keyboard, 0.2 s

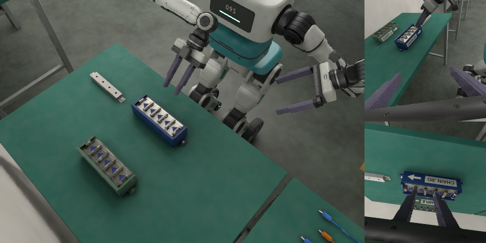R -45 823 639, -49 71 -51, 73 0 -69, 44. L 329 783 575, -78 61 11, 19 6 98, 128. Base. Camera 1790, -1 86 52, 100 1 0

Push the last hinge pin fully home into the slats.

esc
